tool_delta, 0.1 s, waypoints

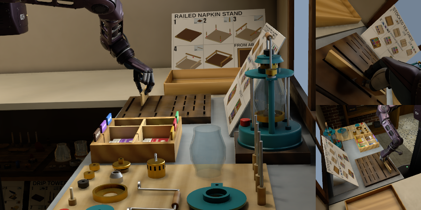R -67 373 1704, -1 99 -15, 98 -2 -18, 2, tips 12 31 105, 21 44 105, 5 46 105, -9 36 47, -18 35 42. Base. Camera 1263, -1 24 97, 100 6 0

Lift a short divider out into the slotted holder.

R501498507500500501498t503511497i498495498m500495497r500500500l501499501 B500500499
